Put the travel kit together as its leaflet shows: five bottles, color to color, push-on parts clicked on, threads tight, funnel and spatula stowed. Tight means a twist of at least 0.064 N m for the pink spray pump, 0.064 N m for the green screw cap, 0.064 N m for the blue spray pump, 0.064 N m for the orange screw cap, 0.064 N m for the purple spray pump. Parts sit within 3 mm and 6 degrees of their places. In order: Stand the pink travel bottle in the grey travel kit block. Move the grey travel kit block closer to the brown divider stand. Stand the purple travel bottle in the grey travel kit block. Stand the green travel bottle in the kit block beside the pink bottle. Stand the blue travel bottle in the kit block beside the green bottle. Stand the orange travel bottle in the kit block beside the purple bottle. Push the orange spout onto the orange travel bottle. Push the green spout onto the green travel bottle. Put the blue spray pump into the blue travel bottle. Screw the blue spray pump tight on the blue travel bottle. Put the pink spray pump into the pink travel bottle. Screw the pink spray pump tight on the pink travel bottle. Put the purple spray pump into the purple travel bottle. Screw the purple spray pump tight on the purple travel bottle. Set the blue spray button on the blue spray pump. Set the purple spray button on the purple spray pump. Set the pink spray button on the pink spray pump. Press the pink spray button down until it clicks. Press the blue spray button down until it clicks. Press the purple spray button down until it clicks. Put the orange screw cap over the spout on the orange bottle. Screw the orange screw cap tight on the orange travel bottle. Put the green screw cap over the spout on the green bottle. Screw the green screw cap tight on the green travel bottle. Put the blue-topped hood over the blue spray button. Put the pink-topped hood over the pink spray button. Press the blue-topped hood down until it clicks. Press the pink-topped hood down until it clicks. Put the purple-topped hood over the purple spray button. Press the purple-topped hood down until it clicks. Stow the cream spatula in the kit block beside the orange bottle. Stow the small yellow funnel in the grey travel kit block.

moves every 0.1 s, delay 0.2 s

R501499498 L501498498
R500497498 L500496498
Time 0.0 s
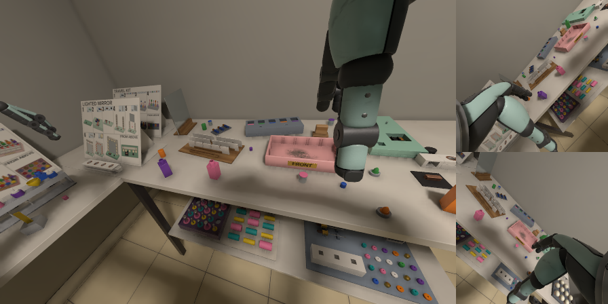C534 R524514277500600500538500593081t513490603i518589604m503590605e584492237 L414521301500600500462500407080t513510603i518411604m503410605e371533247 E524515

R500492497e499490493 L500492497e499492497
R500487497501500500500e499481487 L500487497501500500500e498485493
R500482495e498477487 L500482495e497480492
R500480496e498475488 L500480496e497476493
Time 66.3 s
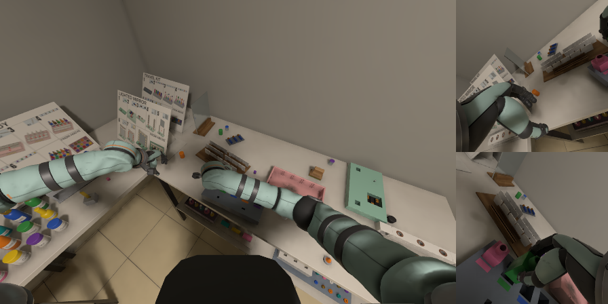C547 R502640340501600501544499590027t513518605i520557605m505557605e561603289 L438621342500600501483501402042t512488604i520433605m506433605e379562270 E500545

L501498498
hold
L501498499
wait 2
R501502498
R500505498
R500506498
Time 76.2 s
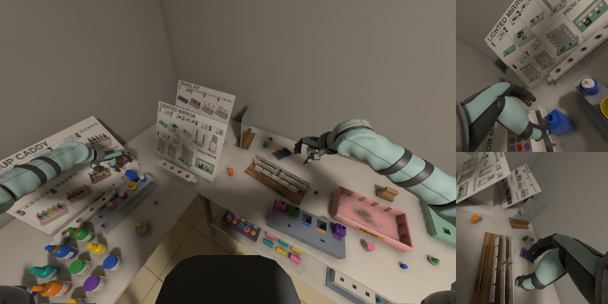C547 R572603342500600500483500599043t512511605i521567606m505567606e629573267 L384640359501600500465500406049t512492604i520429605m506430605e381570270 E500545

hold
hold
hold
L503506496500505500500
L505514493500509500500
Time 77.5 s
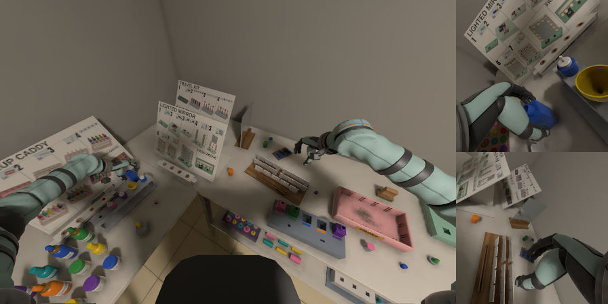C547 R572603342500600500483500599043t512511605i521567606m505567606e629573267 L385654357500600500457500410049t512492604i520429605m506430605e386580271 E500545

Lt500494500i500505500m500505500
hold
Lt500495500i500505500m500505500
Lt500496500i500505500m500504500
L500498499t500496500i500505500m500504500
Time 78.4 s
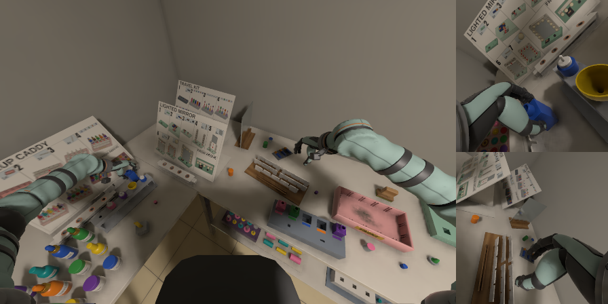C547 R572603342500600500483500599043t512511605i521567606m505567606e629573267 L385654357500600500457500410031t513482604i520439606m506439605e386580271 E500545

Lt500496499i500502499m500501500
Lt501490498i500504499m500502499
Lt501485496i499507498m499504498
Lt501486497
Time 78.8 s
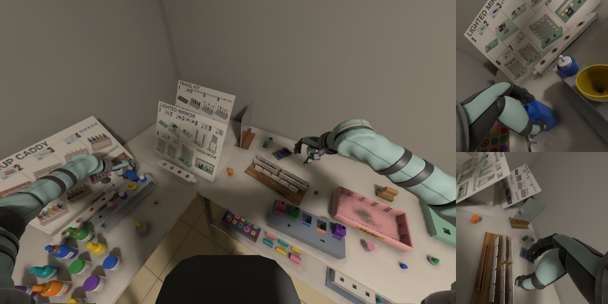C547 R572603342500600500483500599043t512511605i521567606m505567606e629573267 L385654357500600500457500410029t512482604i520441605m506440605e386580271 E500545

Li499508498m499506498
hold
hold
hold
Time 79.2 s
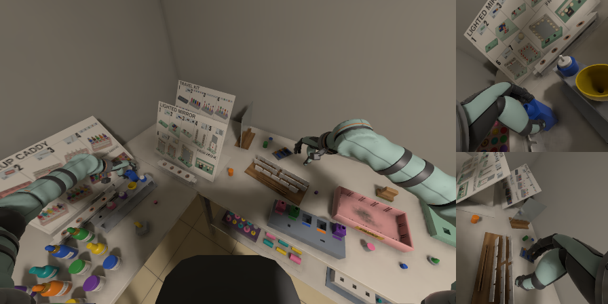C547 R572603342500600500483500599043t512511605i521567606m505567606e629573267 L385654357500600500457500410027t512481604i520441605m505441605e386580271 E500545

hold
L500498499
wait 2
L500489499
L500478499
L501468499
L501459499
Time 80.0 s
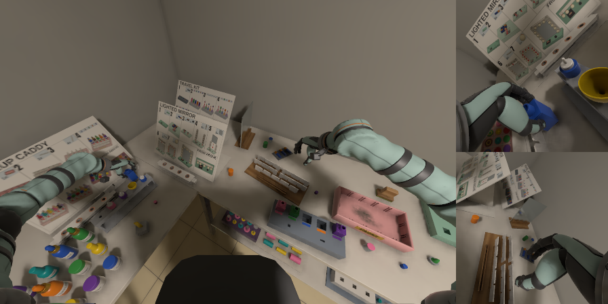C547 R572603341500600500483500599043t512511605i521567606m505567606e629573267 L385651357500600500457500409027t512481604i520441605m505441605e385579271 E500545

L501453499e487469494
L501450499
L501448499
L500448499
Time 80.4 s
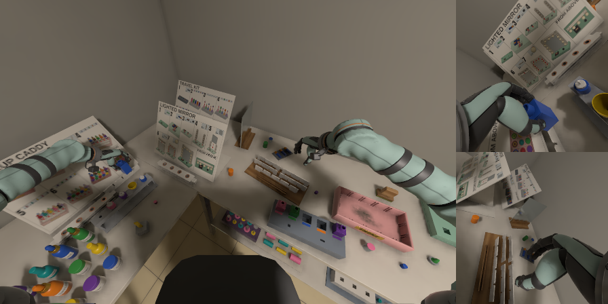C547 R572603342500600500483500599043t512511605i521567606m505567606e629573267 L385633357500600500458500409027t512481604i520441605m505441605e379568268 E500545

L501449498
L505452497
L518465494500498500500
L532478490500495500500
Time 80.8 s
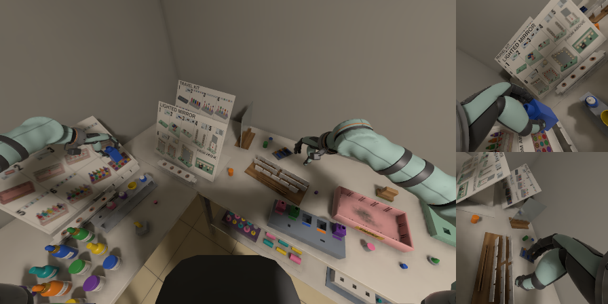C547 R572603342500600500483500599043t512511605i521567606m505567606e629573267 L385611356500600500458500409027t512481604i520441605m505441605e376555265 E500545

L542489487500494500500
L547496485500494499500
L548499484500493499500
L548499485500493499500
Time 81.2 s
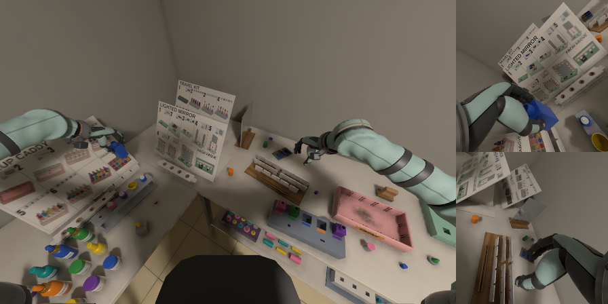C547 R572603342500600500483500599043t512511605i521567606m505567606e629573267 L400603352499600500464500407027t512481604i520441605m505441605e374547261 E500545

L548499485500493499500
L547498485500493499500
L543498486500494499500
L537498488500495500500
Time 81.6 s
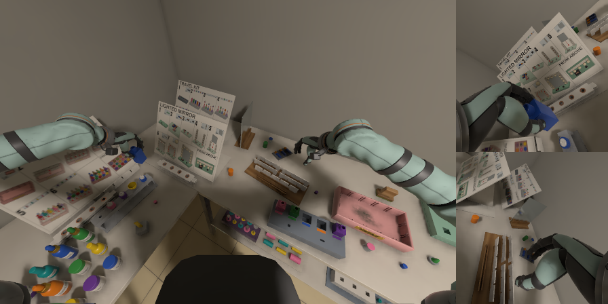C547 R572603342500600500483500599043t512511605i521567606m505567606e629573267 L421603346500600500474500403027t512481604i520441605m505441605e374546262 E500545

L528499491499496500500
L519499494500497499500
L509499496
L502498498
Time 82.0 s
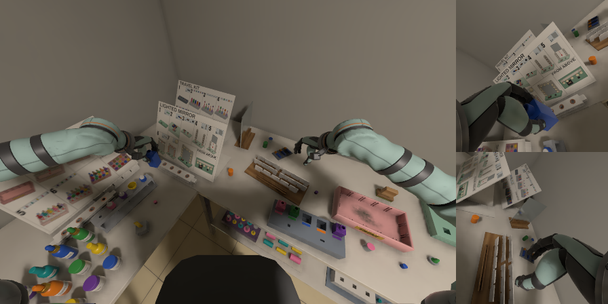C547 R572603342500600500483500599043t512511605i521567606m505567606e629573267 L436603341499600500481500402027t512481604i520441605m505441605e376549268 E500545

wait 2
L500499499
hold
L500499499
L500500499
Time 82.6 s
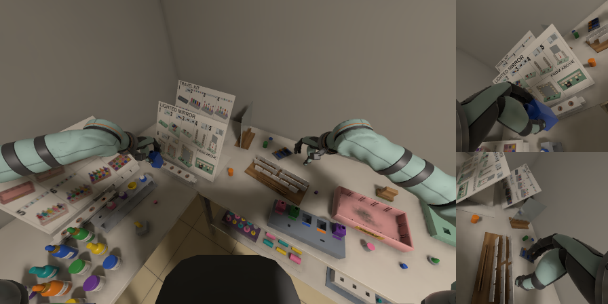C547 R572603342500600500483500599043t512511605i521567606m505567606e629573267 L437603341500600501482501402027t512481604i520441605m505441605e377550269 E500545

hold
hold
hold
B499499497
B497497486
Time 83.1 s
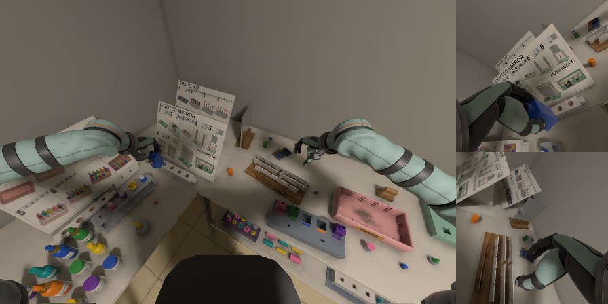C547 R572603342500600500483500599043t512511605i521567606m505567606e629573267 L437603341500600501482501402027t512481604i520441605m505441605e377550269 E500545

B495495472
L502497497 B492493459
B490491447
B488489438
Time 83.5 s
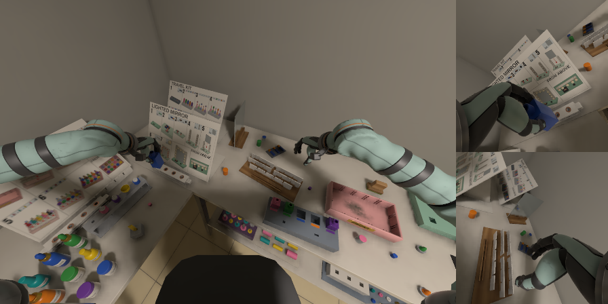C547 R573603341500600500483500599043t512511605i521567606m505567606e629573269 L438604341500600500482500402027t512481604i520441605m505441605e377550267 E500545

B487488432
B486488430
B486488430
B487489433
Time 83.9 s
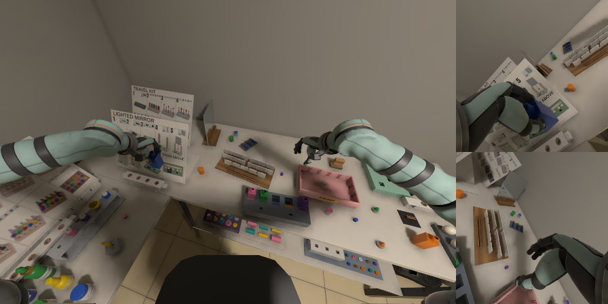C547 R572603341499600500483500599043t512511605i521567606m505567606e629573267 L437603341500600500482500402027t512481604i520441605m505441605e377550269 E500545

B488490440
B490491450
B493493461
B496496475
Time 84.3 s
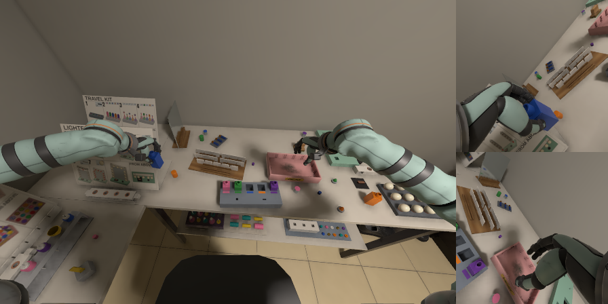C547 R572603342499600500483500599043t512511605i521567606m505567606e627573270 L437603341500600501482500402027t512481604i520441605m505441605e375550267 E500545

B498498489
hold
hold
hold
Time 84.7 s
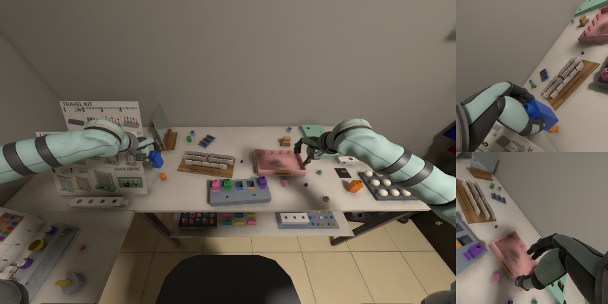C547 R572604342499600500483500599043t512511605i521567606m505567606e628573267 L437603341500600500482500402027t512481604i520441605m505441605e377550269 E500545

hold
hold
hold
hold
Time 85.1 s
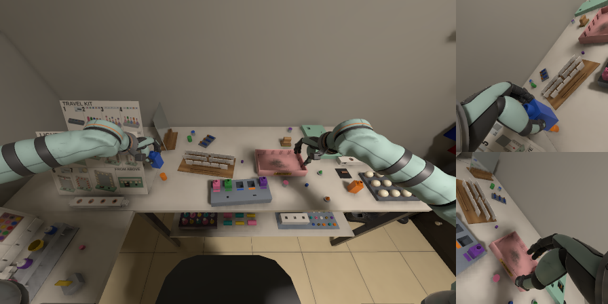C547 R572603342500600500483500599043t512511605i521567606m505567606e629573267 L437603341500600501482501402027t512481604i520441605m505441605e377550269 E500545

hold
R508502499t500498500i499502500m500502500
R519505499t500497500i499504500m500504500
R529509498
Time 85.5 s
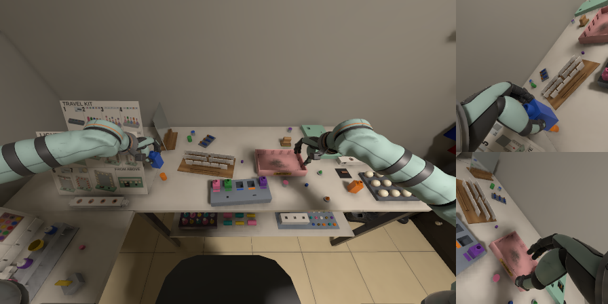C547 R573604342500600500483500598043t512511605i521567606m505567606e629573267 L437603341500600500482501402027t512481604i520441605m505441605e377550269 E500545

R538512498
R544515499
R546516499
R547516499e505500481 Lt500487497m501506498
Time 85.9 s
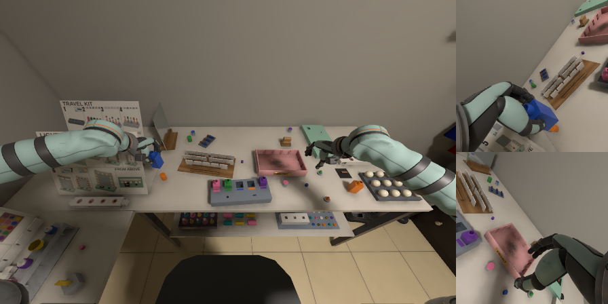C547 R590610342499600500483500598049t512509605i520571606m505571606e634572256 L437603341500600501482501402027t512481604i520441605m505441605e377550269 E500545

R547516499500501499500e503503484
R546516499
R546516499
R547516499
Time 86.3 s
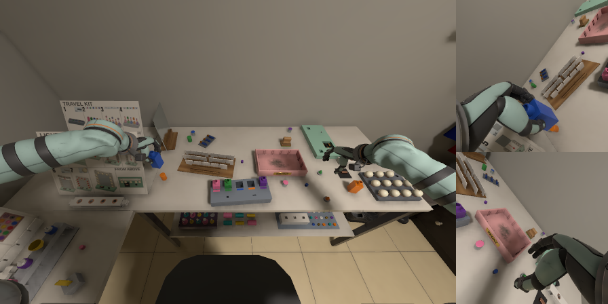C547 R608617342499600500483500599050t512509605i520571606m505571606e635571250 L437603341500600501482501402027t512481604i520442605m506441605e377550269 E500545

R547517499
R546516499
R546516499500501499500
R547516499
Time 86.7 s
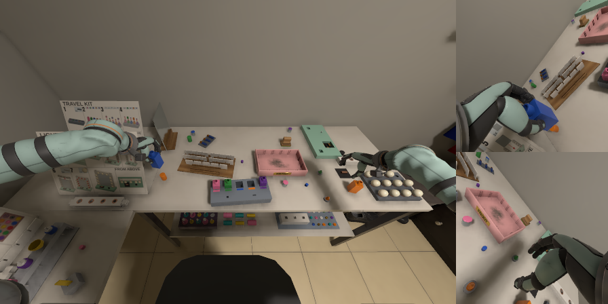C547 R632625342499600500483500599050t512509605i520571606m505571606e635574247 L437603341500600501482501402027t511481604i520442605m506441605e377550269 E500545

R545515500
R536517500
R526518500 Lt502487497
R514517500
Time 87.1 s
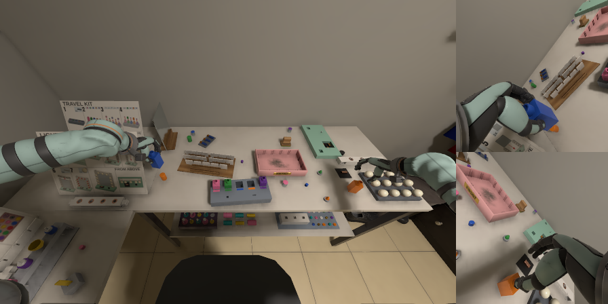C547 R651634342499600500484500599050t512509605i520571606m505571606e632579252 L437603341500600501482501402027t511481604i520442605m506441605e377550269 E500545

R504514499
R499507499
hold
hold
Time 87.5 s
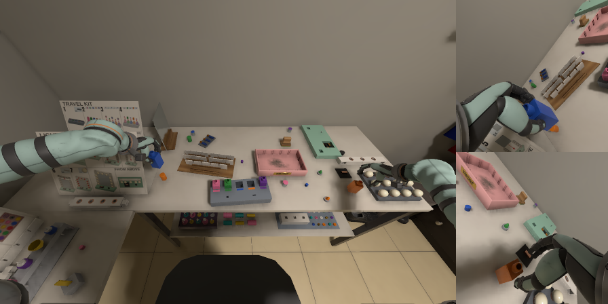C547 R655640341500600500484500599050t512509605i520571606m505571606e630582255 L437603341500600501482501402027t512481604i520442605m506441605e377550269 E500545

hold
hold
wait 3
Lt503487497
hold
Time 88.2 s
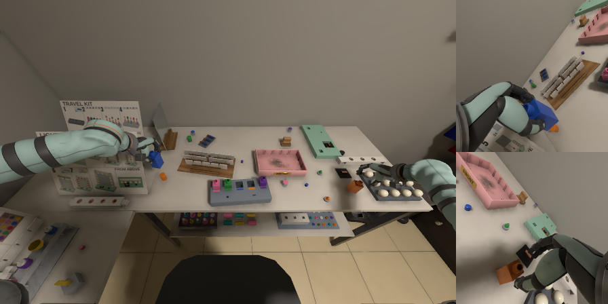C547 R655640342500600500484500599050t512509605i520571606m505571606e630582255 L437603341500600501482501402027t512481604i520442605m506441605e377550269 E500545

hold
R499499500500506500500
R499500500500512500500
R499502499500515500500
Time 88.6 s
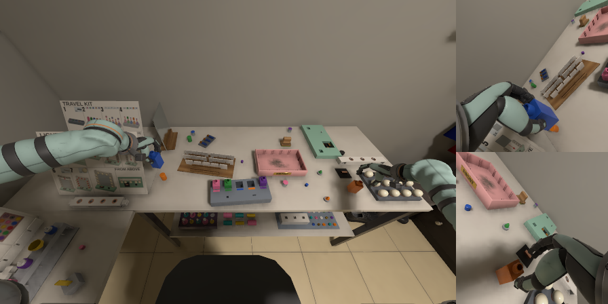C547 R655640342500600500486500599050t512509605i520571606m505571606e630582255 L437603341500600501482501402027t513481604i520442605m506441604e377550269 E500545

R499502499500517500500
R499502499501517500500
R499503499501516500500
R499505500500515500500
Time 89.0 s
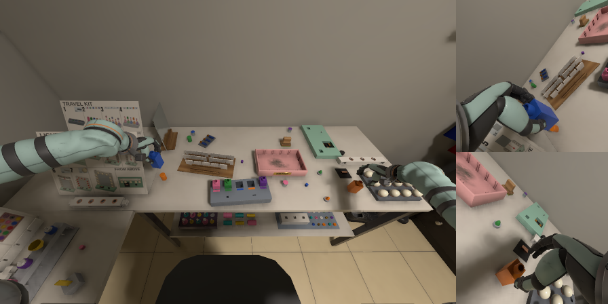C547 R655642342500600500510500600050t512509605i520571606m505571606e631581252 L437603341500600501482501402027t513481604i520442605m506441604e377550269 E500545

R499509500500512500500
R499514500500507500500
R499517499
R500517499
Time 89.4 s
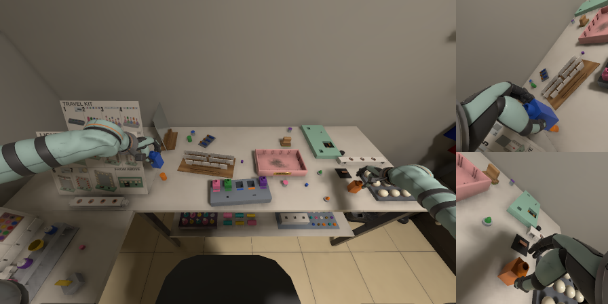C547 R655646342500600500529500596050t512509605i520571606m505571606e631582251 L437603341500600501482501402027t513481604i520442605m506441604e377550269 E500545

R500514499
R500507499
hold
R499498499
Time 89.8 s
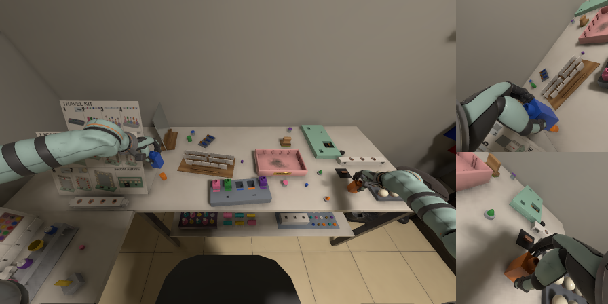C547 R655654342500600500530500595050t512509605i520571606m505571606e628587254 L437603341500600501482501402027t513481604i520442605m506441604e377550269 E500545

Rt500501500i500499500m500497500 Lt500487497
Rt500503500i500496500m500495500
Rm500495500
Rt500503499i500496499m500494499
Rt500503499i500495499m500494499
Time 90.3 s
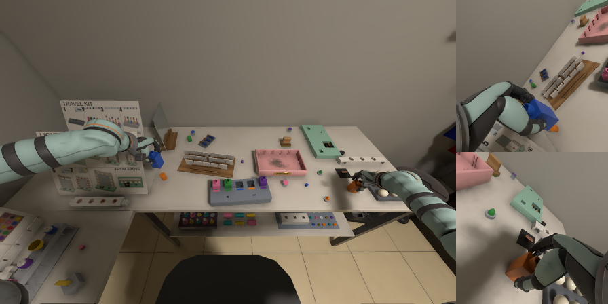C547 R655654342500600500530500595046t512510605i520569606m505568606e628587254 L437603341500600501482501402027t513481604i520442605m506441604e377550269 E500545

Rt500504500i500495500m500494500
Rt500504500i501496500m500495500
Rt500504500i500496500m500495500
Rt500505500i500496500m500495500
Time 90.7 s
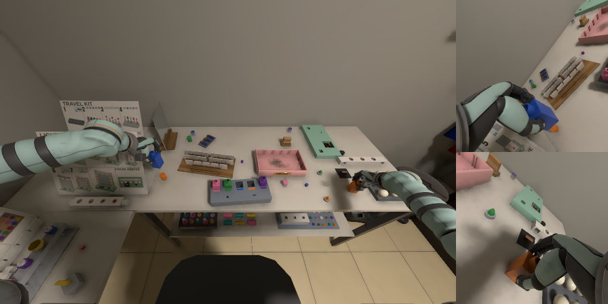C547 R655654342500600500530500595037t513513604i520564605m505562605e628587254 L437603341500600501482501402027t513481604i520442605m506441604e377550269 E500545

Rt500501500i500496500m500497500
Rt500499500i500496500m500501500
Ri500496500
Ri500496500
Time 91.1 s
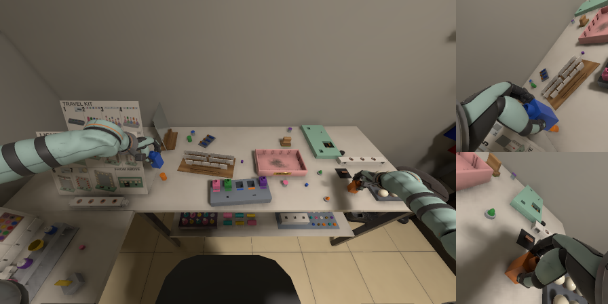C547 R655653342500600500530500595030t513516605i520559605m505558606e628587254 L437603341500600501482501402027t513481604i520442605m506441604e377550269 E500545

Rt500505499i500499500m500497499
Rt501511498i500498499m500494498
Rt501516497i499496499m500492498
Ri499494498
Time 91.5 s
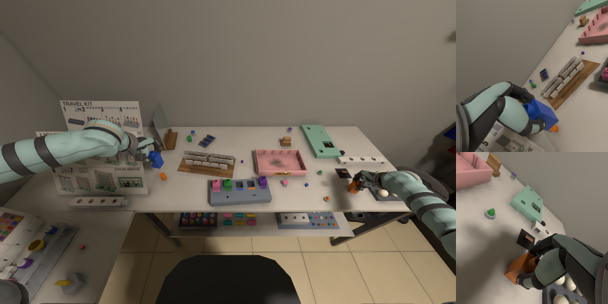C547 R655653342500600500530500595030t512514605i520556605m505558605e628587254 L437603341500600501482501402027t513481604i520442605m506441604e377550269 E500545

Rm500493498
Ri499493498
hold
hold
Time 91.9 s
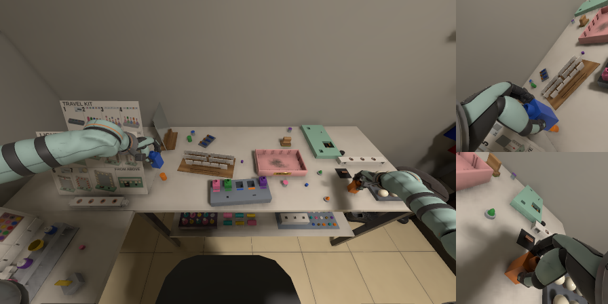C547 R655654342500600500530500595027t513517604i520557605m505557605e628587254 L437603341500600501482501402027t513481604i520442605m506441604e377550269 E500545

R500488499
R500476499
R499465498
R498456498
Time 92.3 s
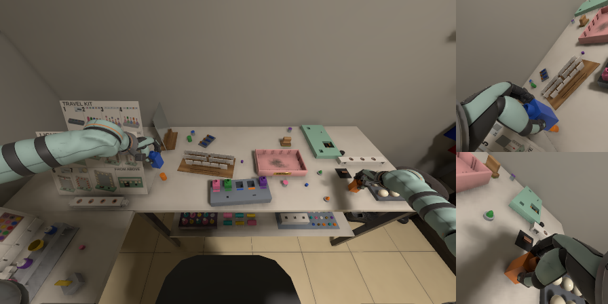C547 R655650342500600500530500595027t513517604i520557605m505557605e629586253 L437603341500600500482500402027t513481604i520442605m506441604e377550269 E500545

R491453499500499500500
R482456499500498500500
R468469500500497500500 Lt502487497
R455485500500496500500
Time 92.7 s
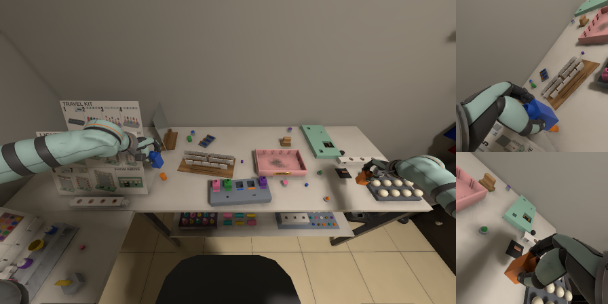C547 R652632342500600500529500596027t513517604i520557605m505557605e634576249 L437603341500600501482501402027t513481604i520442605m506441604e377550269 E500545

R448494500500496501500
R446497500500495501500
R446498500500495500500
R446499500500495500500
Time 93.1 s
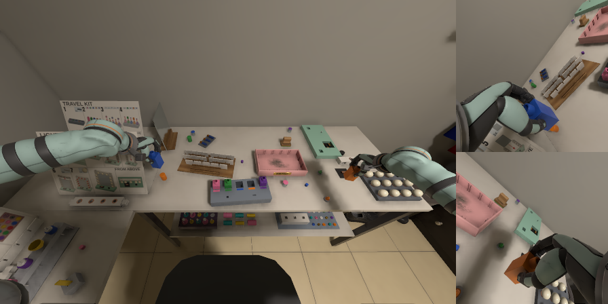C547 R632626343500600500524500597027t513517604i520557605m505557605e636572247 L437603341500600500482500402027t513481604i520442605m506441604e377550269 E500545

R446499500500495501500
R447498501500495501500
R447498501500495501500
R447499500500495501500
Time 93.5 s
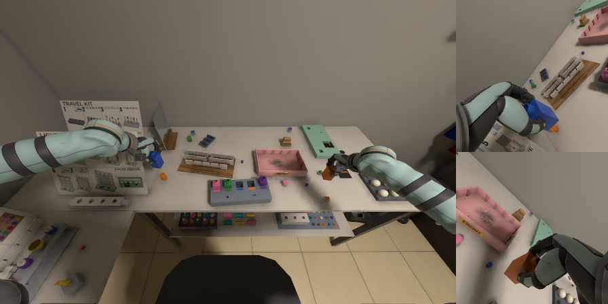C547 R608626343501600500517500599027t513517604i520557605m505557605e633577250 L437603341500600501482501402027t513481604i520442605m506441604e377550269 E500545

R447499499500495500500
R447498500500495500500
R447498500500495501500
R447499500500495501500
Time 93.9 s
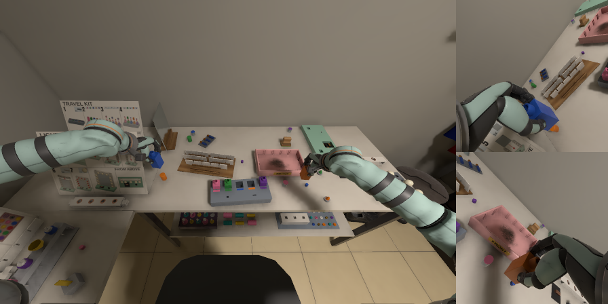C547 R585626344501600500509500600027t513517604i520557605m505557605e628585258 L437603341500600500482500402027t513481604i520442605m506441604e377550269 E500545

R447499500500495500500
R447499500500495500500
R447498500500495501500
R448499499500495501500
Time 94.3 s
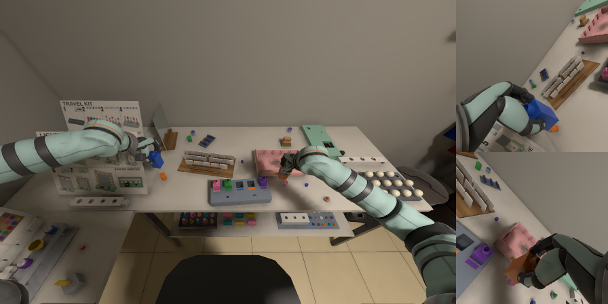C547 R561626344501600500502500600027t513517604i520557605m505557605e617592269 L437603341500600501482501402027t513481604i520442605m506441604e377550269 E500545

R451503499500496500500
R456509500500496500500
R469518500
R484525499501498501500
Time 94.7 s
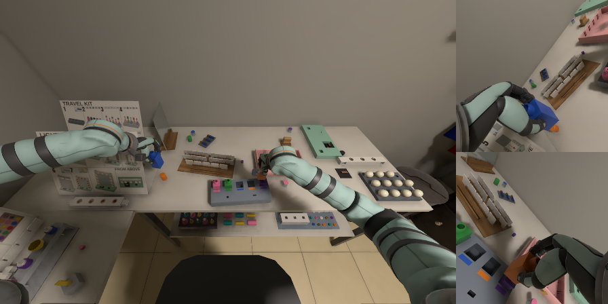C547 R538628344500600500495500600027t513517604i520557605m505557605e602599279 L437603341500600500482501402027t513481604i520442605m506441604e377550269 E500545

R495524498
R500518498
R501509499
R501502499
